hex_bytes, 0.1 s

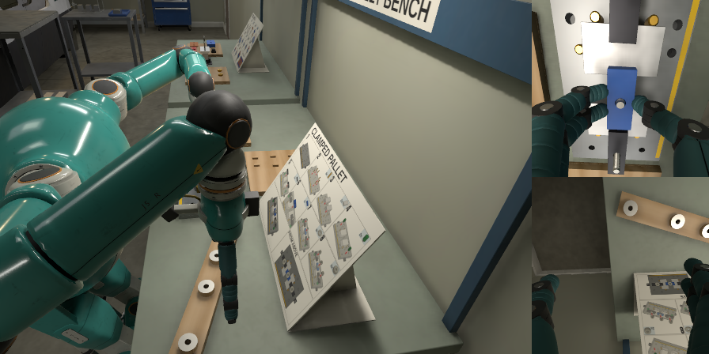R -45 403 350, 0 100 0, -17 0 99, 126, tips 0 -75 146, 12 74 147, -12 74 147. L -165 567 929, 1 100 0, -99 1 -17, 23, tips 0 20 145, 12 -20 147, -12 -20 147. Base. Camera 663, 2 56 83, 100 -3 0

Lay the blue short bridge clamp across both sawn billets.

800800800800800800000800800800800800800800800800800802820800800800EFB800800800800800800800800800800800800
